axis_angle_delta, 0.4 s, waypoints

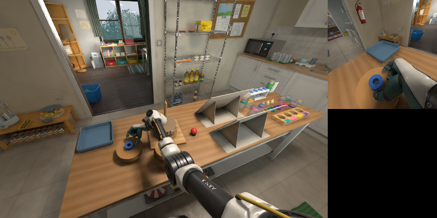R 599 -9 104, -36 61 -71, 86 50 -1, 43, tips 15 7 124, 15 86 125, 7 43 74, -10 40 65, -22 39 59. Base. Head -20 36. Camera 83 -32 706, 75 -28 -60, -34 -94 0

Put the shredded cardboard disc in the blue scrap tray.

position: -0.6 -3.3 4.8; rotation: -0.39 0.48 -0.78 21.4; gripper: 3.6; thumb: 0.0 0.5 0.0; index: 0.0 -0.7 0.0; middle: 0.0 0.0 -0.1; ring: 0.0 0.0 0.1; little: 0.0 0.0 0.0
base: 0.0 0.0 0.0
